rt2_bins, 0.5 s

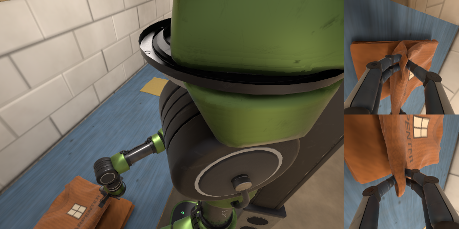R 470 80 929, 51 -9 -85, 84 -15 52, 4, tips 0 -12 146, 12 10 147, -12 9 147. L 506 291 928, 51 -9 -86, 84 -15 52, 3, tips 0 13 146, 12 -7 147, -12 -7 147. Base. Camera 98 365 1725, 17 -73 -67, -98 -21 -2

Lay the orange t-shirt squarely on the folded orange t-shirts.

0 107 132 106 128 128 128 255 128 128 128 128 128 128 128 128 128 107 132 106 128 128 128 255 128 128 128 128 128 128 128 128 128 128 128 128
